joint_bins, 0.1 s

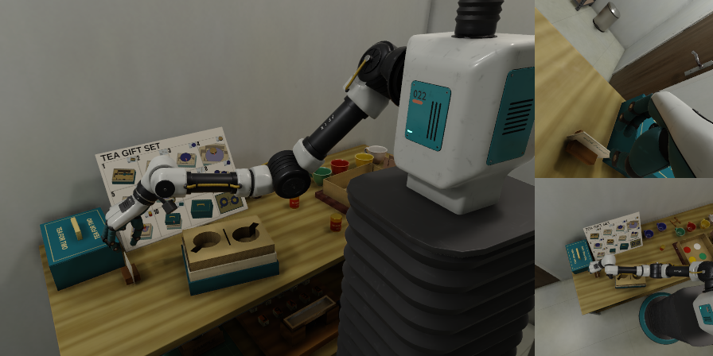R joints 30 21 69 18 -56 -21, 606 -423 112, 11 -23 -97, 98 16 8, 23, tips 15 28 124, 24 66 125, 6 66 126, -10 40 66, -21 39 60. Torso joints 437. Base. Camera 575 460 673, -35 -83 -43, -91 41 -3

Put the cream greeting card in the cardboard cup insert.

129 127 123 129 133 125 63 128 128 128 128 128 128 128 128 128 128 128 128 128 128 128 128 128 128 128
